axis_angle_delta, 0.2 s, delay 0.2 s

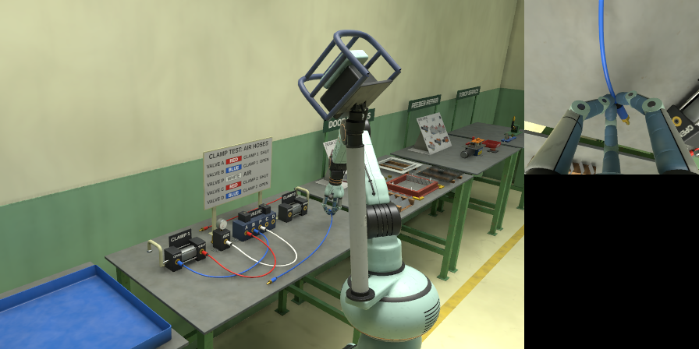R 403 -357 81, 3 -2 -100, 100 -9 3, 2, tips 0 -3 147, 11 9 146, -8 3 143. Base. Camera -696 1291 932, 65 -68 -32, -72 -70 3

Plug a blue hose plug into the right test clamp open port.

position: 5.1 -1.4 -0.8; rotation: -0.04 -0.05 1.00 17.0; gripper: 0.1; thumb: 0.0 1.6 -1.0; index: -1.9 -1.3 -1.3; middle: 1.2 -0.6 -0.8
